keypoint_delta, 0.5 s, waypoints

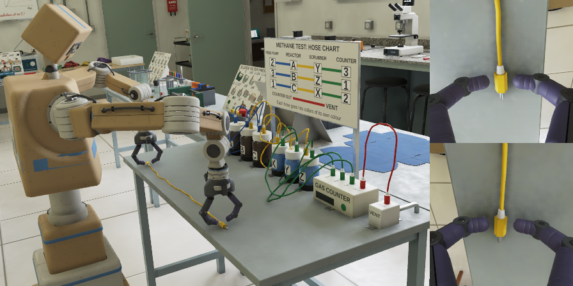R -23 619 1276, 0 100 0, 91 0 41, 27, tips 0 -22 130, 0 22 130. L -327 621 1891, 0 100 0, -93 0 -36, 26, tips 0 22 130, 0 -21 131. Base. Camera 629, -2 28 96, 100 7 0

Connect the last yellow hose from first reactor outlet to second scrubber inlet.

R500506500496500498504500502t500499500i500500500 L500506500500500500500500500t500501500i500500500 B500500500
